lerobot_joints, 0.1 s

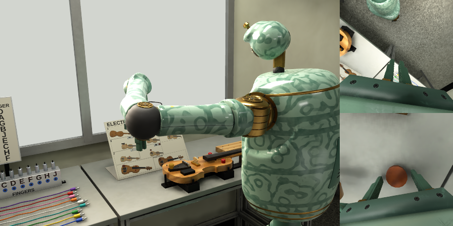R joints 63 87 -104 70 -86 55 -36, 270 -667 24, 0 0 -100, -7 -100 0, 76. L joints 104 63 -87 114 140 -122 98, 419 299 314, -1 0 -100, -7 100 0, 13. Torso joints 372. Base. Camera -299 1100 684, 58 -78 -23, -81 -59 -3
{"right_j1.pos": 63.5, "right_j2.pos": 87.5, "right_j3.pos": -104.3, "right_j4.pos": 69.8, "right_j5.pos": -86.2, "right_j6.pos": 54.8, "right_j7.pos": -35.5, "right_grip.pos": 69, "left_j1.pos": 103.9, "left_j2.pos": 62.7, "left_j3.pos": -87.0, "left_j4.pos": 113.7, "left_j5.pos": 139.9, "left_j6.pos": -121.5, "left_j7.pos": 97.6, "left_grip.pos": 12, "t1.pos": 371.6, "forward.pos": 0.0, "left.pos": 0.0, "turn_left.pos": 0.0}

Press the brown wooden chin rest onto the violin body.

{"right_j1.pos": 63.4, "right_j2.pos": 87.3, "right_j3.pos": -104.3, "right_j4.pos": 69.5, "right_j5.pos": -86.1, "right_j6.pos": 54.8, "right_j7.pos": -35.7, "right_grip.pos": 33, "left_j1.pos": 103.9, "left_j2.pos": 62.6, "left_j3.pos": -87.0, "left_j4.pos": 113.7, "left_j5.pos": 139.9, "left_j6.pos": -121.6, "left_j7.pos": 97.6, "left_grip.pos": 12, "t1.pos": 371.6, "forward.pos": 0.0, "left.pos": 0.1, "turn_left.pos": 0.0}
